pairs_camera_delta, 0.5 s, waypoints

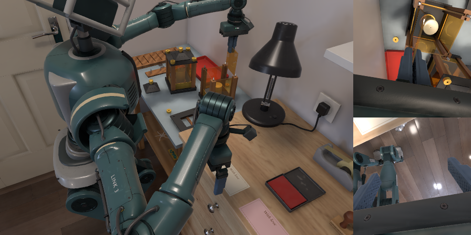R 83 138 693, 0 75 66, 30 63 -72, 110. L 237 -296 1170, 0 75 66, -96 19 -21, 2. Base. Camera 1597, 0 -75 -67

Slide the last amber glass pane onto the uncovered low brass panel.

R: position x=+0 y=+0 z=+0 | L: position x=+0 y=+35 z=+31 rotation rx=+0.0 ry=-0.3 rz=-0.4 grip=-2
